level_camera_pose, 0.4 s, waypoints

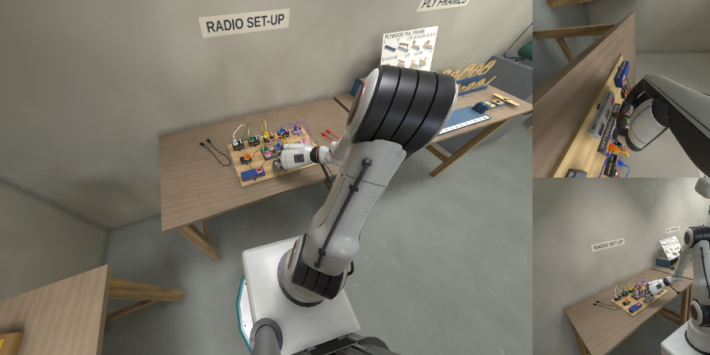R 86 655 587, -22 64 74, -96 -1 -28, 0, tips 24 51 154, 26 79 156, 9 64 89, -15 61 80, -31 59 73. Base. Camera 715, 0 81 58, 100 0 0
R521664397478564574404499472000t500500500i500500500m500500500r500500500l500500500 B500500500

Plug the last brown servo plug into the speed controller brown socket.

R521667398469564571405485471000t504522488i504478487l501500500
